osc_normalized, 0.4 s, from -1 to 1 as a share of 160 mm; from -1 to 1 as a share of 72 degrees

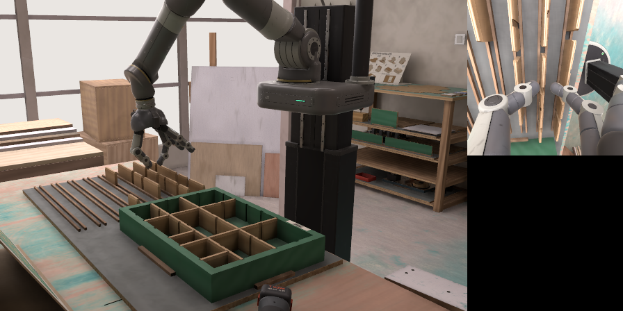R 398 -310 101, -11 3 -99, -97 20 11, 18, tips 0 -22 176, 30 122 160, 0 19 178, -30 124 157. Base. Camera 1335 906 502, -71 -66 -25, -68 73 0

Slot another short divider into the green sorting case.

[0.003, -0.001, -0.023, 0.000, 0.000, 0.000, 0.77, 0.000, 0.000, 0.000, 0.000, 0.000, 0.000, 0.000, 0.000, 0.000, 0.000, 0.000, 0.000, 0.000, 0.000, 0.000]
